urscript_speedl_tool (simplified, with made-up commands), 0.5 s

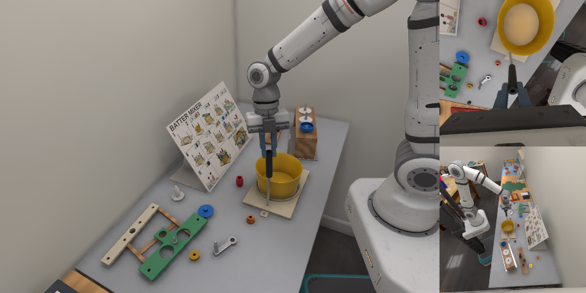R 108 501 629, 6 97 -25, 100 -5 3, 17. Base. Camera 741, -4 60 80, 100 7 0

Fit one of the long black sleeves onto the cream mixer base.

speedl(in_tool([0.013, 0.009, 0.053, 0.07, 0.00, -0.02]), a=5)
rq_move(255)
set_base([0.000, 0.000, 0.000])
